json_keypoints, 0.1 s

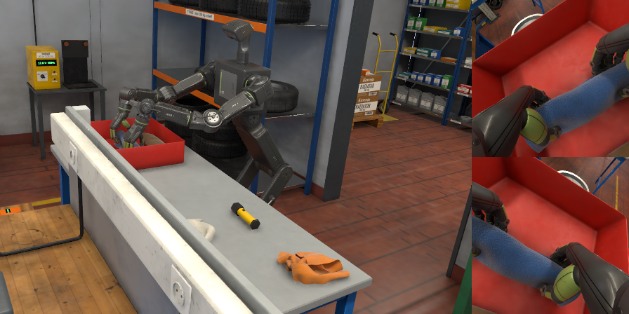R 625 -78 894, -34 17 -93, 94 0 -34, 38, tips 14 20 124, 21 74 125, 4 72 125, -13 73 121, -28 75 109. L 623 69 896, -34 -17 -93, -94 1 34, 37, tips 15 -21 124, 21 -73 125, 4 -73 125, -12 -73 121, -28 -75 110. Base. Camera 1369 2012 1670, -52 -78 -36, -84 53 8
{"right": {"points": [665.2, -98.2, 1005.0, 597.4, -77.5, 903.9, 651.7, -77.6, 884.0], "thumb": [14.3, 20.3, 123.9], "index": [20.7, 74.0, 125.0], "middle": [3.8, 72.2, 125.4], "ring": [-12.7, 72.9, 121.5], "little": [-27.7, 75.0, 109.2]}, "left": {"points": [664.4, 88.7, 1006.7, 596.5, 69.0, 905.5, 650.4, 68.4, 885.8], "thumb": [14.9, -20.5, 124.1], "index": [21.3, -73.2, 125.3], "middle": [4.3, -72.7, 125.2], "ring": [-12.1, -72.7, 121.4], "little": [-27.8, -74.9, 109.6]}, "base": [0.0, 0.0, 0.000]}

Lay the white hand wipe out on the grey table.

{"right": {"points": [666.8, -98.5, 1008.6, 599.9, -77.3, 906.0, 661.0, -77.4, 886.3], "thumb": [15.3, 16.8, 124.8], "index": [20.7, 76.8, 125.9], "middle": [3.8, 76.6, 125.4], "ring": [-12.7, 76.8, 121.4], "little": [-27.7, 78.8, 109.1]}, "left": {"points": [665.8, 88.5, 1009.7, 599.0, 68.3, 907.0, 659.9, 67.6, 887.5], "thumb": [14.9, -17.1, 124.6], "index": [21.3, -76.8, 125.3], "middle": [4.3, -76.7, 125.3], "ring": [-12.2, -76.9, 121.5], "little": [-27.8, -78.8, 109.6]}, "base": [0.0, 0.2, 0.000]}
